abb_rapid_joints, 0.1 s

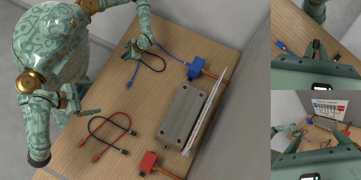R joints 83 49 -10 133 -122 118 -3, 382 -184 1285, 59 63 -50, 70 -71 -8, 110. L joints 64 61 -69 121 -114 113 -131, 304 221 896, -48 -25 -84, -47 88 0, 21. Torso joints 297. Base. Camera 708 -504 2415, -16 35 -92, 88 47 2
T_ROB_R: MoveAbsJ [83.5,49.4,-9.7,133.5,-122.2,117.7,-2.6], vmax, fine, tool0;
T_ROB_R: g_MoveTo 110.0;
T_ROB_L: MoveAbsJ [63.5,60.8,-69.0,121.4,-114.1,112.9,-131.0], vmax, fine, tool0;
T_ROB_L: g_MoveTo 21.1;
Set_torso [297.3];
Set_base [0.0,0.0,0.0];

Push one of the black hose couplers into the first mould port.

T_ROB_R: MoveAbsJ [83.6,49.4,-9.8,133.5,-122.2,117.8,-2.5], vmax, fine, tool0;
T_ROB_L: MoveAbsJ [59.8,63.2,-59.9,120.8,-108.7,105.7,-111.5], vmax, fine, tool0;
T_ROB_L: g_MoveTo 0.0;
Set_base [-0.1,0.0,0.0];
